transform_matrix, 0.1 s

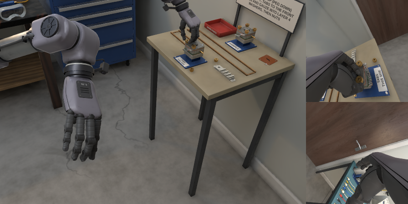R 339 -368 291, -13 -48 -87, 90 -42 10, 96, tips 15 -12 123, 26 105 124, 5 106 125, -16 106 122, -40 102 103. L 219 493 107, -1 0 -100, -99 17 1, 20, tips 15 -29 124, 22 -65 125, 5 -64 125, -11 -40 66, -27 -38 59. Base. Camera 700 -662 797, -37 65 -66, 86 52 3
right matrix: 0.406 0.905 -0.129 0.339 0.772 -0.415 -0.480 -0.368 -0.488 0.096 -0.868 0.291; gripper: 0.096; thumb: 0.015 -0.012 0.123; index: 0.026 0.105 0.124; middle: 0.005 0.106 0.125; ring: -0.016 0.106 0.122; little: -0.040 0.102 0.103
left matrix: -0.169 -0.986 -0.009 0.219 -0.986 0.169 -0.005 0.493 0.006 0.008 -1.000 0.107; gripper: 0.020; thumb: 0.015 -0.029 0.124; index: 0.022 -0.065 0.125; middle: 0.005 -0.064 0.125; ring: -0.011 -0.040 0.066; little: -0.027 -0.038 0.059
base: 0.000 0.000 0.000

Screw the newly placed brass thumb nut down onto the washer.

right matrix: 0.406 0.905 -0.129 0.339 0.772 -0.415 -0.481 -0.368 -0.488 0.096 -0.867 0.292
left matrix: 0.058 -0.998 0.001 0.219 -0.998 -0.058 -0.003 0.492 0.003 -0.001 -1.000 0.106; index: 0.022 -0.065 0.126; middle: 0.005 -0.064 0.126; ring: -0.011 -0.040 0.065
